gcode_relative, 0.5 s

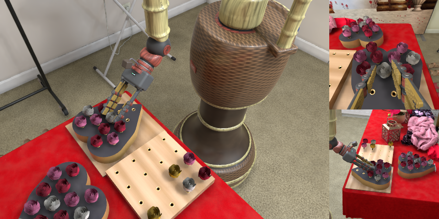R 563 178 85, 71 42 -57, 50 -86 -1, 39. Camera 561 750 747, -19 -62 -76, -96 29 0

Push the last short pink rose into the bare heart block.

G91 G1 X-5.4 Y-2.4 Z17.1
